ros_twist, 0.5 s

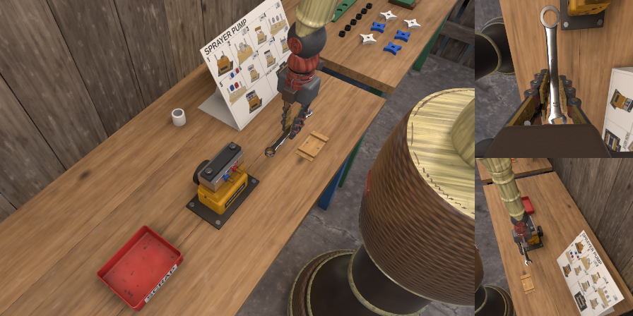R 407 -158 185, 0 1 -100, 93 -36 0, 17. Camera 354 503 902, 18 -58 -80, -96 -29 0

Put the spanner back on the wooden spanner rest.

twist: {linear: {x: -0.105, y: -0.162, z: -0.194}, angular: {x: 0.00, y: 0.00, z: 0.00}}
gripper: {position: 0.000}
